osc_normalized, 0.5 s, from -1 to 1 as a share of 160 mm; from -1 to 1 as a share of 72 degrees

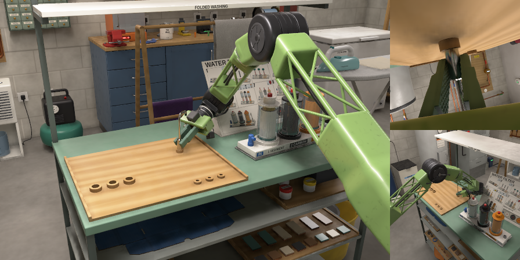R 878 370 36, -54 68 -50, -79 -62 0, 17. Base. Camera -344 489 592, 92 -13 -38, -15 -99 0

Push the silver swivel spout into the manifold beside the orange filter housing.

[0.068, -0.175, 0.297, 0.001, 0.000, -0.076, 1.00, 0.000, 0.000, 0.000]
